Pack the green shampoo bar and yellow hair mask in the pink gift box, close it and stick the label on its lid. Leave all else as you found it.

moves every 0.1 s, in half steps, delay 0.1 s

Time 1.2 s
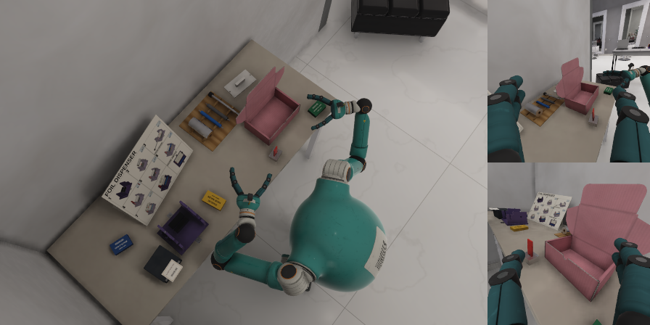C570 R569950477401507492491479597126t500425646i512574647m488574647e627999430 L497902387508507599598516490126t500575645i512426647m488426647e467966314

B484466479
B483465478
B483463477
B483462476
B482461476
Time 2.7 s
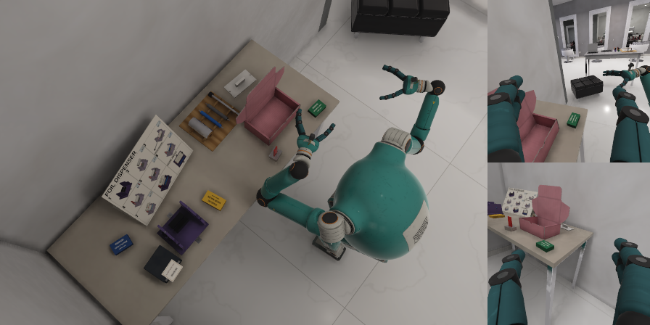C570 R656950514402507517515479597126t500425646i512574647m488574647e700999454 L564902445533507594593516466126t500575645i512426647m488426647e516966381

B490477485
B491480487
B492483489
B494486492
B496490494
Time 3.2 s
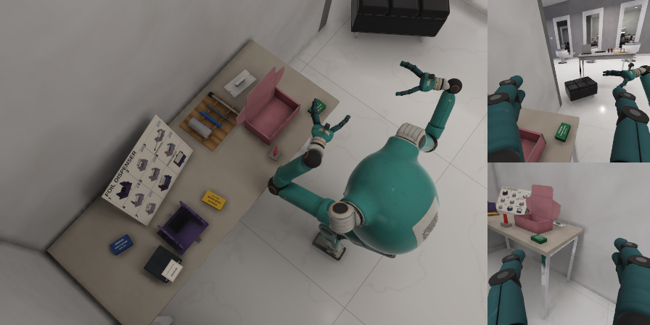C570 R675950518403507522520479596126t500425646i512574647m488574647e716999456 L579902454538507592591517462126t500575645i512426647m488426647e528966393

B497494496
hold
hold
hold
hold
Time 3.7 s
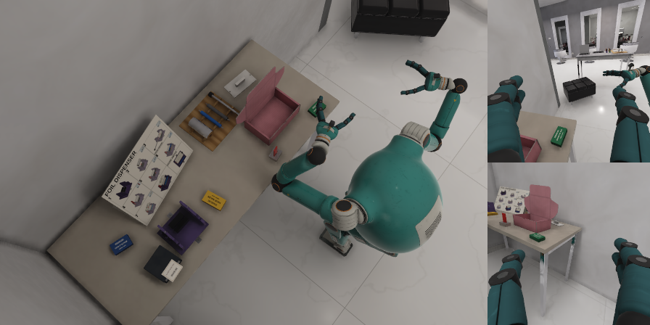C570 R680950519403507524522479595126t500425646i512574647m488574647e720999457 L583902456539507592590517460126t500575645i512426647m488426647e531966396

hold
hold
hold
R480504498501494494500t500503500i500497500m500497500 L485508491497496499500t500497500i500504500m500504500
R456506495501488487500t500512500i500489500m500489500 L467520478496492498500t500488500i500512500m500512500
R421510491502478477500i500488500m500488500 L439536461493488497500t500488500i500512500m500512500
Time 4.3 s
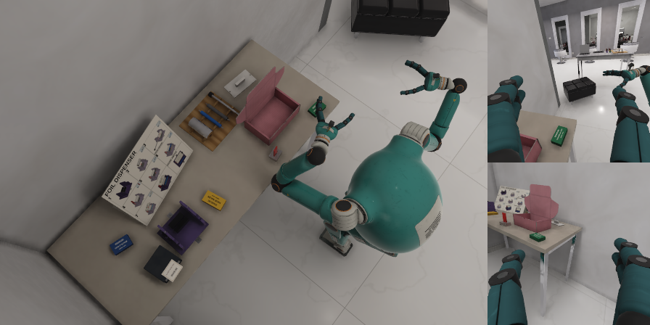C570 R679951519403508522520478596126t500426646i512573647m488573647e720999457 L582903456538508592591516461126t500574646i512427647m488427647e531967395

R393516488502470470500t500510499i500489499m500489499 L419546447490482495500t500490500i500511500m500511500e479540426
R374518485503466467500t500507499i500490499m500490499 L405554440484476494500t500493500i500509500m500509500e479542416
R376518484503468467500t500506500i500496500m500496500 L407556440484474494500t500494500i500504500m500504500
R404514488503474475500t500506500i500495500m500495500 L428544454488478496500t500495500i500504500m500504500
R434510493502482485500t500501501 L449530468491484496500t500497501i500506500m500506500e471496395
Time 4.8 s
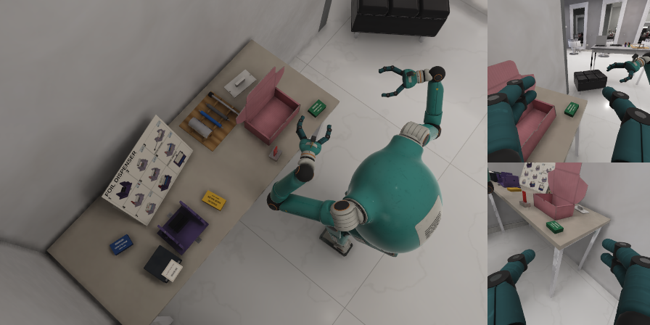C570 R651956515406534497488475596097t500442645i512556646m488556646e719996473 L560915442522516596597508477098t500558646i512444647m488444647e526977375

R447508496500488488500t500509502i500487501m500487501 L461524475491486496500t500502500i500502500m500502500e454458342
R448506493501488487500t500502500i500498500m500498500 L462524474491486496500t500499500i500502500m500502500e459436320
R448506493502488489500i500499500m500499500 L464522473492486495500t500484499i500512500m500512500e484442352
R425514491502482485500t500499499i500504500m500504500 L446532463488480493500t500499499i500499500m500499500e505460371
R391520489503472475500i500503500m500503500 L420546449483470492500t500503499e523486388
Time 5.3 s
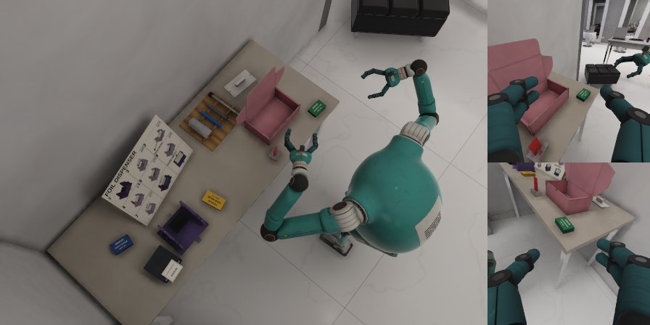C570 R635958513412546485472477593086t500447646i512549647m488549647e715990484 L548922434508523597600503491086t500553646i512450647m488450647e518968339

R369526484504468469500 L402556439480462491500e531504411
R365530482504468469500 L397558435477458491500e531510430
R368536480504468469500 L400560436476456489500
R371536480505468471500e375444572 L400558436476456489500
R387540479504472476500 L398558437475456490500
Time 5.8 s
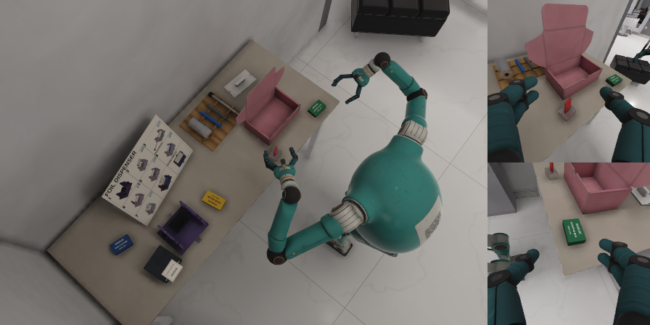C570 R603966508435567465442486580088t500447646i512552647m488552647e696974509 L523937418480541589597496524092t500555645i512447647m488447647e526967316

R411542479503480482500 L399558439475456490500
R442542480502488489500 L401558438477456491500
R468536483 L401556438477458491500
R485526488 L399556439479460490500e506490484
R494512494 L399558439480462491500e505492490
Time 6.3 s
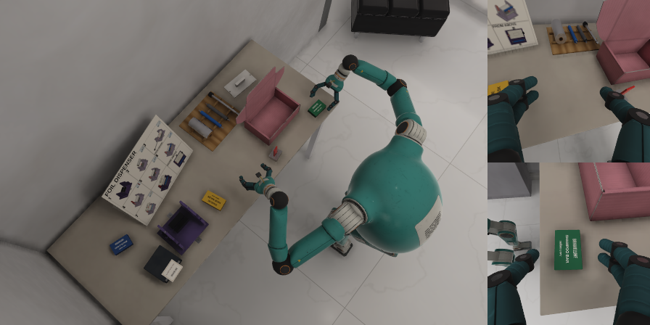C570 R583978503452577457428494570088t500447646i512552647m488552647e674971515 L495953400454561564579496561092t500556645i512447647m488447647e531965306

R496506498 L396560438480464491500e502490492
L397558440481466493500e498488497
L406556446484470494500e496492500
L417554456488476496500e494496506
L436550474492484498500
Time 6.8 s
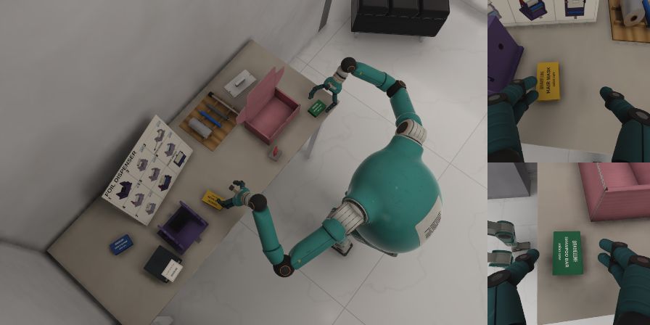C570 R582980502452577458429494570088t500447646i512552647m488552647e674972514 L468970383443574535556503583092t500556645i512446647m488446647e531963304

L454546491494492499500
L473536503
L484524505
L494512506
hold
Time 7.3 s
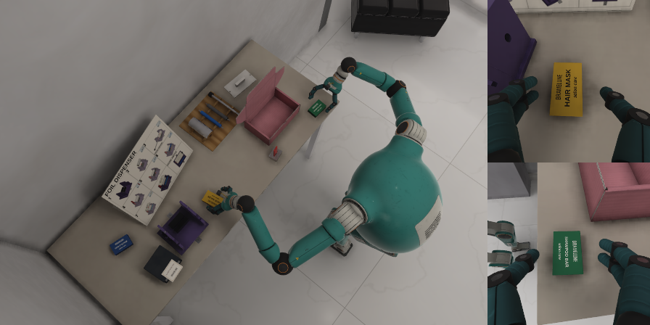C570 R582980502452577458429494570088t500447646i512552647m488552647e674972514 L457981380442577528550506587092t500556645i512446647m488447647e530964307

L500500500
hold
Rt500503500i500499500m500499500 Lt500495500i500501500m500501500
R499504498t500506500i500491500m500491500 L499504498t500492500i500509500m500509500
R498512497i500496500m500496500 L498508497500498500500
R497522495i500496500m500496500 L493514497t500497500i500504500m500504500
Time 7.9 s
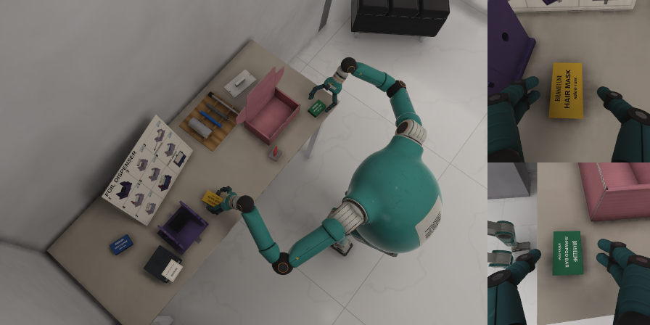C570 R582980502452577458429494570080t500451646i512548647m488548647e674972514 L456982380442577528550506587082t500550645i512451647m488451647e530965307

R496530493500502500500i500496500m500496500 L488522500i500504500m500504500
R495528492 L488526503i500504500m500504500
R495520492t500502500i500496500m500496500 L489524505t500498500i500504500m500504500
R497514495t500503500i500495500m500495500 L492516505t500496500i500505500m500505500
Rt500503500i500495500m500495500 L495510503t500495500i500505500m500505500
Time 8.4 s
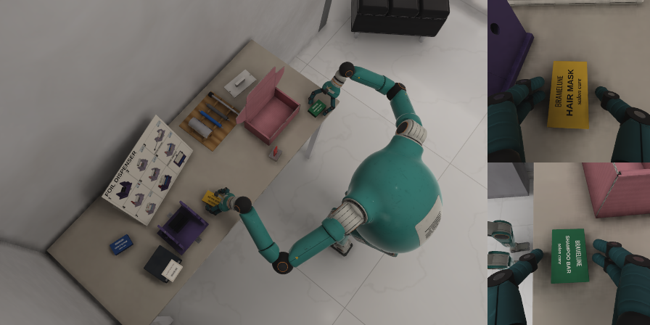C570 R581986500451577458429494570072t500454646i512543647m488543647e675975513 L454987380442577527549506587073t500548645i512457647m488457647e530967307

R497502499t500503500i500495500m500495500 Lt500496500i500505500m500505500
Rt500504500i500495500m500495500 Lt500495500i500505500m500505500
R500500500t500504500i500495500m500495500 Lt500495500i500505500m500505500
Rt500504500i500495500m500495500 Lt500495500i500505500m500505500
Rt500505500i500495500m500495500 Lt500495500i500505500m500505500
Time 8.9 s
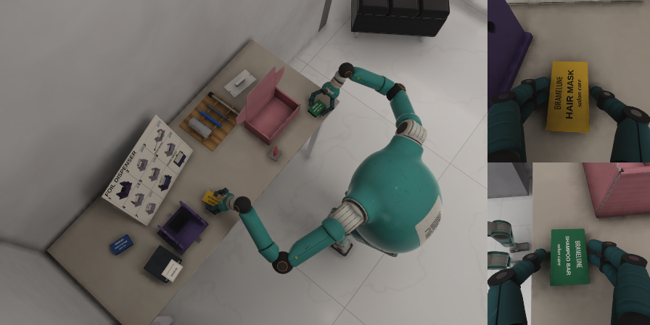C570 R580987500451577458429494570060t500459646i512535647m488535647e674976512 L453988380442577527549506587059t500540645i512465647m488464647e530967308

Rt500505500i500495500m500495500 Lt500495500i500505500m500505500
Rt500505500i500494500m500494500 Lt500495500i500506500m500505500
Rt500505500i500494500m500494500 Lt500501500i500501500m500506500
R500498500t500501500i500494500m500499500 L498498501t500497499i500503499m500503499
R500496500t500504499i500497499m500497499 L499492503t500491498i500506498m500505498
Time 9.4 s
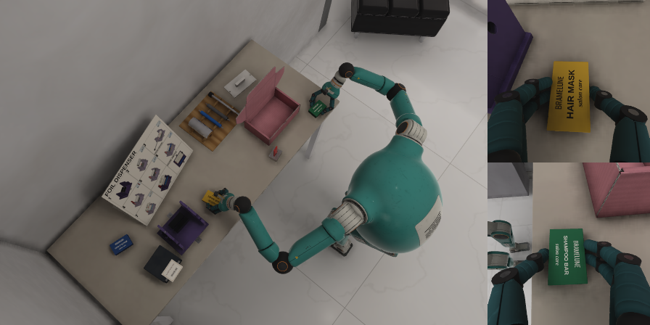C570 R580987500451577458429494570049t500464646i512529647m488530647e675976512 L453988380442577527549506587053t500538646i512468647m488468647e530967308

R497484499500504500500t500509498i500495498m500494498 L506478510t500486498i500508498m500507498
R496466500500512500500t500513497i500493498m500491498 L517462523t500488498m500508498e488492515
R490446499500526500500i500494499 L530448543500504500500t500489498i500506499m500512498e478488526
R482428497500542500500t500511498i500493499m500488498 L541442564500506500500e472482537
R473422496500552500500m500488497 L549444578500506500500e468480547
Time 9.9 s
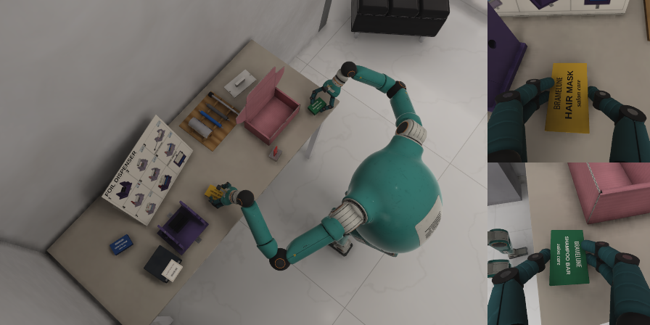C570 R579978500446577465440494580044t500467645i512526646m488530647e674973514 L458979387442577528551506586048t500534645i512471646m488467647e527965311

R463422495500560500500i500493498e460464516 L555450586500506500500e467482556
R451436491499562498500e439468513 L559460588500508500500e465488565
R439446487500564500500e418464509 L559464593500510500500e469492574
R427462485500564500500e403466500 L559470593502510499500e473496581
R417476484500564500500e385470488 L562474593502510499500e478496585
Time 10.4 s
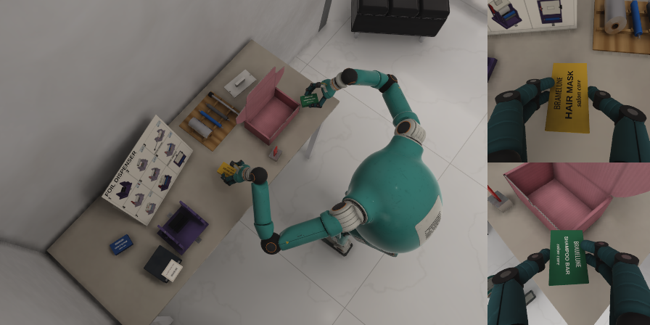C570 R566961499436577499491493599044t500466645i512525646m488529647e661963517 L473967411444576532556507582048t500534645i512472646m488467647e518961327

R405488482500564500500e371474473 L563476595500510500500e478478581
R397498480500564500500e373460465 L560478594500510500500e480466577
R393504478500562500500e384438463 L558480587500508500500e485462569
R396508481500558500500e394424456 L550486575502508499500e491474565
R417508484501546502500e416434458 L534490554502506499500e497486547
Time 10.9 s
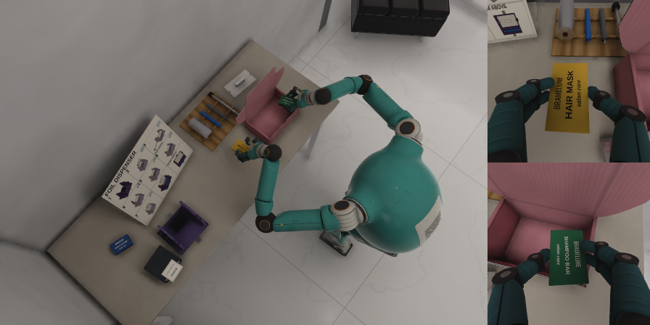C570 R539959495446577534547493588044t500466645i512525646m488529647e629952510 L489961436447576536562507578048t500534645i512472646m488467647e513955349

R440506488501532502500e442450466 L520494532e498488530
R468504494500518500500e468472480 L511496514500502500500e498490508
Re487488491
hold
hold
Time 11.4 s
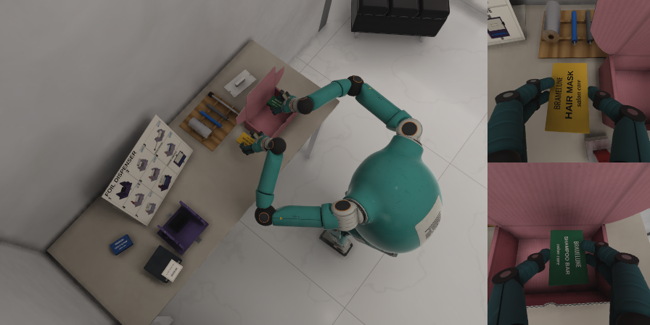C570 R529960493454576545564493576044t500466645i512525646m488529647e615941503 L493960442448577538564507576048t500534645i512472646m488467647e512952356

R499512503498500501500e506496506
R499526506e511494510
R498546511e514508510
R498560511
R495570510
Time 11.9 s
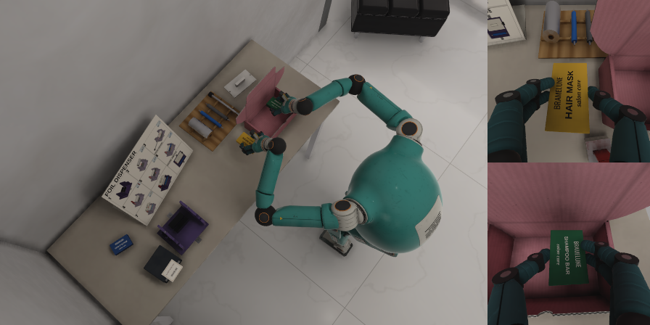C570 R528967495454577545564494576044t500466645i512525646m488529647e617941504 L493960442448577538564506576048t500534645i512472646m488467647e512952356

R492568510
R493564507
R494550506
R495536503
R497522502t500509499i500495499m500492499
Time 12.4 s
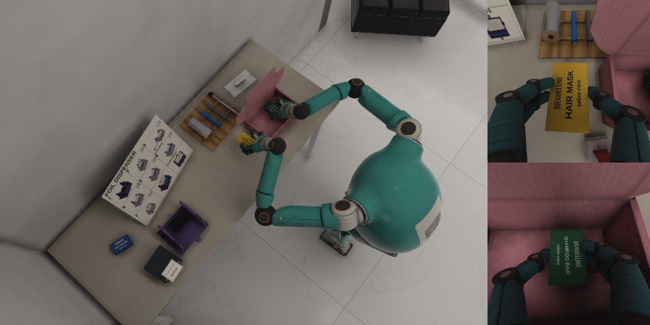C570 R526984497454577545564494576044t500466645i512525646m488529647e619949504 L493960442448577538564506576048t500534645i512472646m488467647e512952356

R498512501t500503500i500498500m500497500
Rt500499500i500501500m500501500
Rt500498500i500502500m500502500
Rt500497499i500504500m500503499
Rt500496500i500505501m500504500
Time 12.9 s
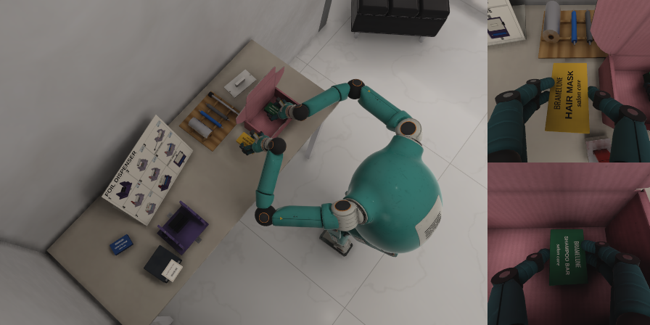C570 R526986497454576545564494576048t500464646i512526646m488532647e619951504 L493960442448576538564506576048t500534645i512472646m488467647e512952356

Rt500497500i500506501m500503500
Rt500501500i500505500
R500498500i500502500
R502490499i500505500m500502500
R504476495
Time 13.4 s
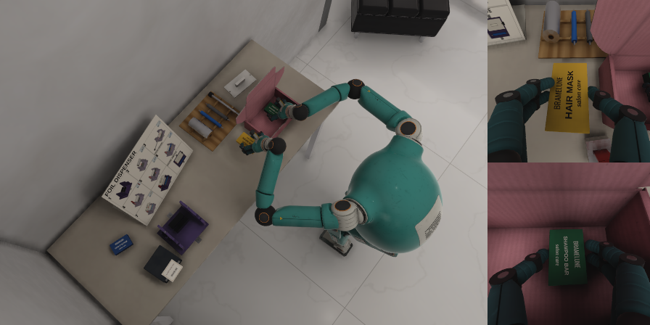C570 R526986497454577545564494576054t500463645i512532646m488535647e619951504 L493960442448577538564506576048t500534645i512472646m488467647e512952356

R509454492
R514432489
R516416488502498499500
R519408488504494500500t500504500i500496500m500495499 L501500502
R523408495509482499500t500505500i500495500 L505500508
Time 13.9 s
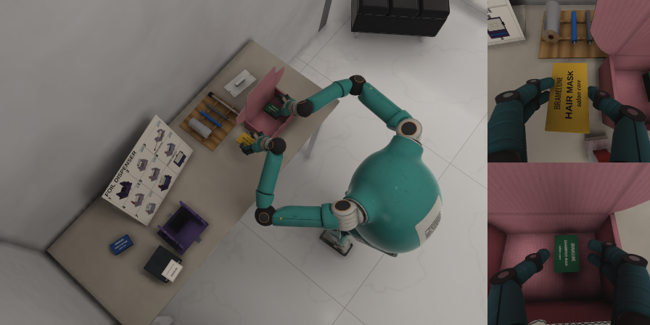C570 R529969495453576545563493577056t500463645i512536646m488536647e618944505 L493960442448576538564506576048t500534645i512472646m488467647e512952356

R527408502516468499500t500505500i500495500m500495500 L513500520
R530412509526454500500t500505500i500495500m500495500 L528498539e499486532
R530416514531444499500t500502500i500498500m500499500 L537500555e501474549
R532414517535438499500t500506499i500495499m500496499 L546500568e503466560
R531416518535436499500t500502500i500499500m500499500 L549500573e509474570
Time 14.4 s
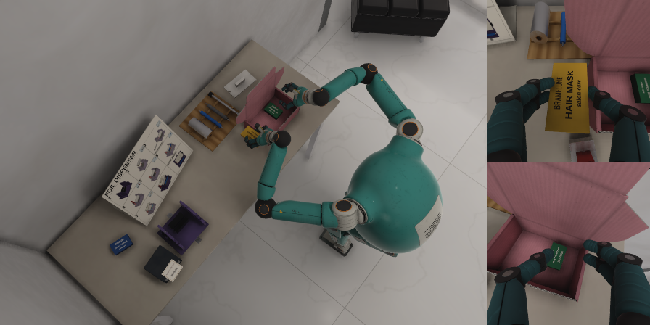C570 R536945496437567539530475592043t500469645i512529647m488529646e628931513 L499960452448576538564506576048t500534645i512472646m488467647e512949363

R525418524535436499500t500505499i500496499m500496499 L550498575e513474572
R516420532535436499500t500499501i500500501m500500501 L550500575e517474572
R502422544535434499500e552484514 L548500571e522480571
R490426551533434500500 L545500566e525490565
R477436557532438498500t500499500 L535500551e520482549
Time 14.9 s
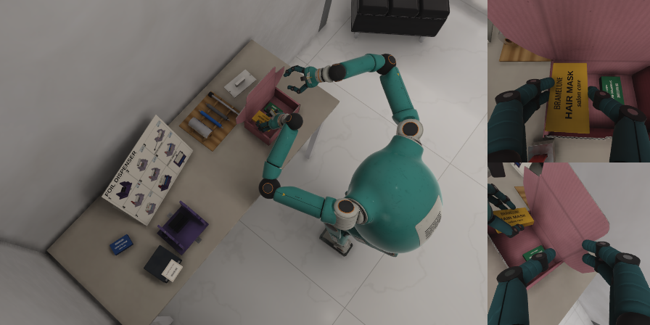C570 R540923504421559517477446581039t500472646i512528647m488528647e647923519 L512960471448577537564507576048t500534645i512472646m488467647e516942383

R468442558531444499500 L523498535e512474530
R458466550526454500500 L510500515e504484510
R450480544522464500500 L503500505502502499500
R455496534514476500500
R469500522508488502500
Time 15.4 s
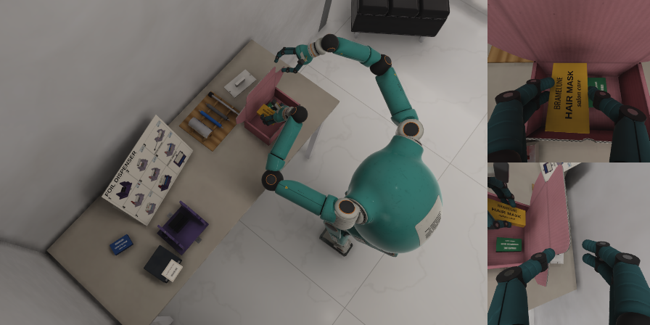C570 R530912517419558495448431550040t500471646i512528647m488528647e641920517 L517960478448576538565506576048t500534645i512472646m488467647e520938390

R484502512506496501500
hold
R500502500500500500500
hold
hold
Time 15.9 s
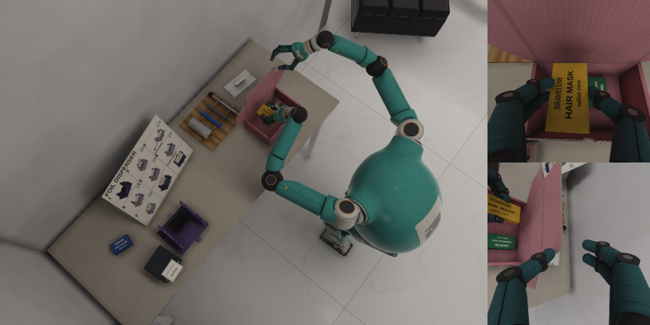C570 R527913520419558494446429546040t500471646i512528647m488528647e636920515 L517960478448576538565506576048t500534645i512472646m488467647e519938390

L497512499
L496526500
L494548502
L490562504i500505500
L489570505
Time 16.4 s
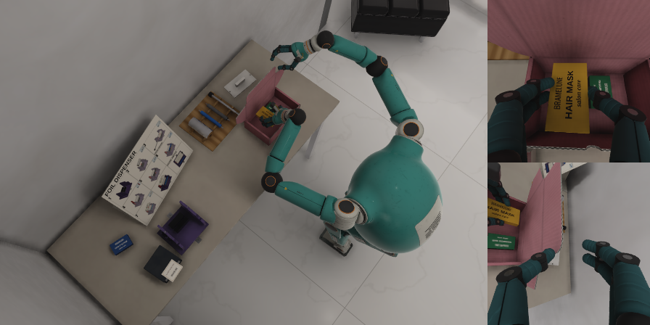C570 R527913520419558494446429546040t500471646i512528647m488528647e636920515 L515968478448576538565506576048t500534645i512472646m488467647e519941389

L490572506
L493564507
L494552506
L495536503
L497524502t500492498i500504499m500509498
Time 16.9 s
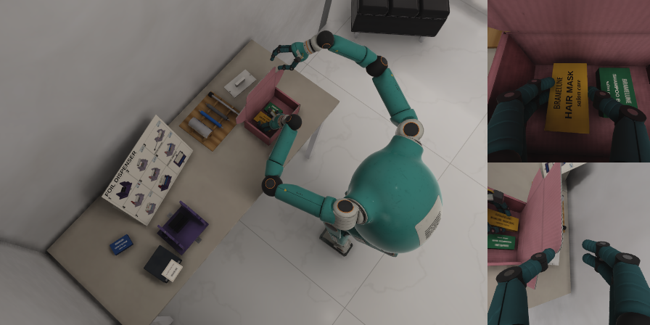C570 R527913520419558494446429546040t500471646i512528647m488528647e636920515 L513984480448576538565506576048t500534645i512472647m488467647e520950387

L498512501t500497500i500501500m500503500
Lt500501500i500499500m500499500
Lt500502500i500498500m500498500
Lt500503500i500496500m500497500
Lt500504500i500495500m500496500
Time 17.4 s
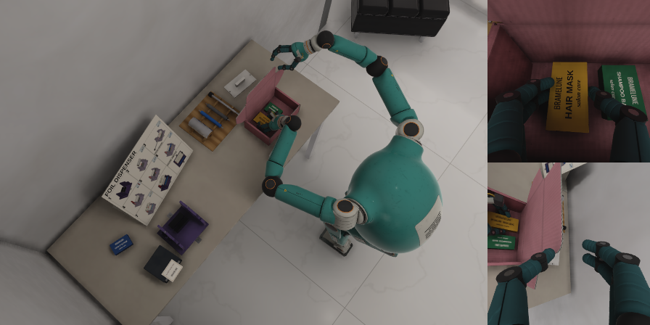C570 R527913520419558494446429546040t500471646i512528647m488528647e636920515 L513986480448576538565506576051t500536645i512471646m488465647e520951387

Lt500504500i500489500
Lt500501500i500490500
L500500500i500495500
hold
L500498500
L502490499
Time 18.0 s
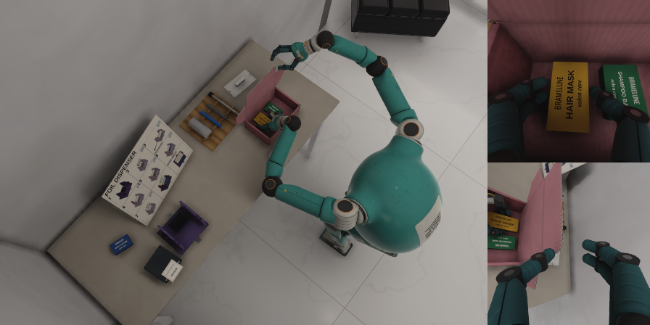C570 R527913520419558494446429546040t500471646i512528647m488528647e636920515 L513987480448576538565506576061t500539645i512461646m488462647e520951387

L505474497
L509450492
Rt500504500i500495500m500495500 L513428487
R498504497t500503499i500497499m500497499 L513416482500502500500
R493512493t500507499i500494499m500495499 L508410476502508499500t500496500i500504500m500504499
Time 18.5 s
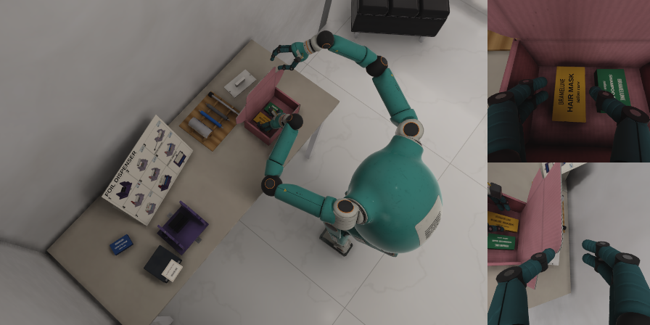C570 R527913520419558494446429546038t500472646i512527647m488527647e636920515 L514977478448576538565506576061t500539645i512461646m488462647e519947387

R486522485t500505500i500494500m500495500 L489420457504524500500t500488500i500512500m500512499
R482530479 L467432438507540500500t500488500i500512500m500512500
R482530476t500503500i500496500m500496500 L444446424512556500500t500488500i500512500m500512500
R484526479t500504500i500495500m500495500 L431456418516566499500t500499500i500501500m500501500
R489518486t500504500i500495500m500495500 L425464431516566499500t500496499i500503499m500503499
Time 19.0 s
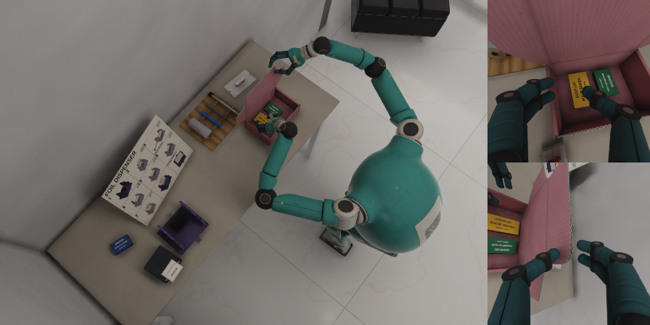C570 R524919516419558494446429546025t500479645i512519647m488521647e635923515 L509957466461574556583502555037t500527645i512473647m488473647e511938366

R492512491t500504500i500495500m500495500 L423470447514562500500t500497500i500503500m500503500
R495506496t500504500i500495500m500495500 L420474463514560500500t500496500i500505500m500504500
Rt500504500i500494500m500495500 L416478476513558501500t500497501m500504501
Rt500499500i500499500m500495500 L415482486513554501500t500499500i500501500m500501500
Rm500495500 L429486500513548501500t500495498i500504499m500504499
